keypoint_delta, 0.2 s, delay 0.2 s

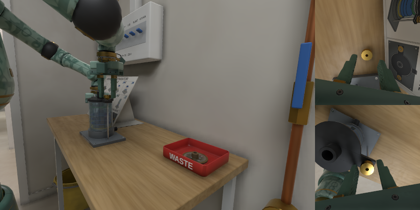R -187 54 605, 0 100 0, 98 0 -20, 37. L -300 184 809, 1 100 -1, 94 0 33, 42. Base. Camera 240, 0 14 99, 100 -3 0

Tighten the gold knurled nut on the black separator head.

R499500500540499478462499522 L500500500 B500500500
